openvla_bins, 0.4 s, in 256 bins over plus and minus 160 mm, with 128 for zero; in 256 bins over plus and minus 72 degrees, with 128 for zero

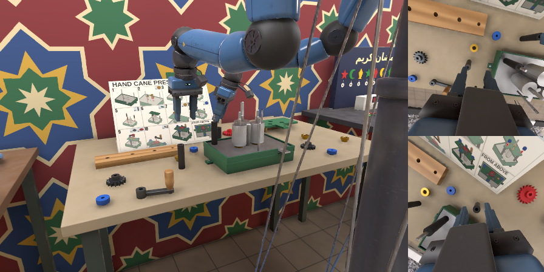R 56 -76 987, -30 87 40, 37 -27 89, 39. L -60 -64 795, -4 90 44, 92 -14 37, 40. Base. Camera 337, -2 -96 -29

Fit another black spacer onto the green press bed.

128 128 128 128 128 128 106 117 165 129 128 128 128 110 128 128 128
